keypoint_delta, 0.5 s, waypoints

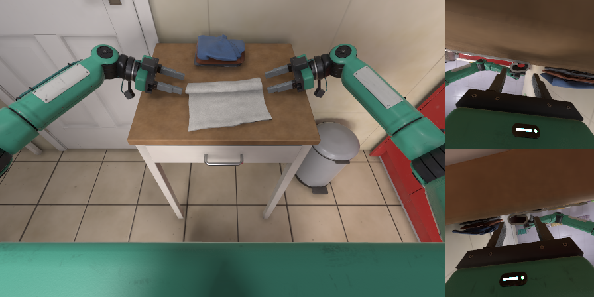R 152 460 564, -93 36 0, 0 0 -100, 62. L -135 452 549, 94 35 0, 0 -1 100, 56. Base. Head 0 56. Camera 1288, 0 83 56, 100 0 0

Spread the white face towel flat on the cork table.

R479504503 L516506500 B500500500 E500500
